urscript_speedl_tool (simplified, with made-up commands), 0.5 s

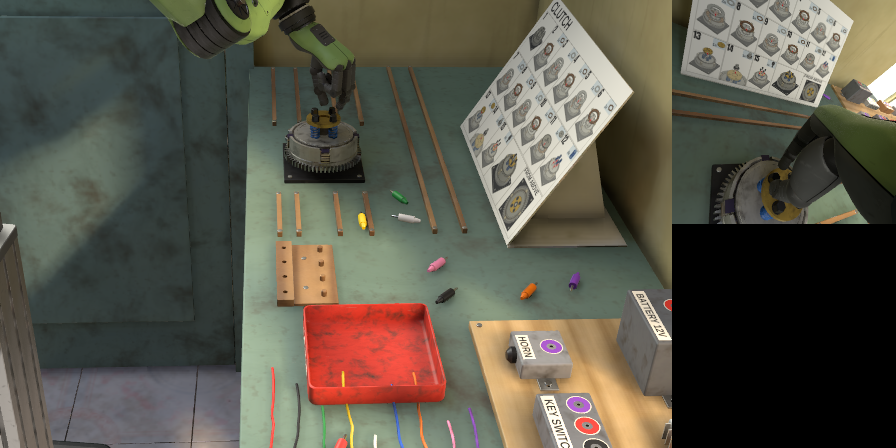R 14 696 1531, 1 100 0, 86 -1 -50, 6, tips 15 32 124, 15 62 125, 6 43 73, -10 40 66. Base. Camera 814, 2 53 85, 100 -3 0

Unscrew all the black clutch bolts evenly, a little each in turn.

speedl(in_tool([0.001, -0.002, 0.018, -0.01, 0.06, 0.64]), a=5)
rq_move(240)
set_thumb([0.000, 0.000, 0.000])
set_index([0.000, 0.000, 0.000])
set_middle([0.002, 0.000, 0.002])
set_ring([0.000, 0.000, 0.000])
set_base([0.000, 0.000, 0.000])
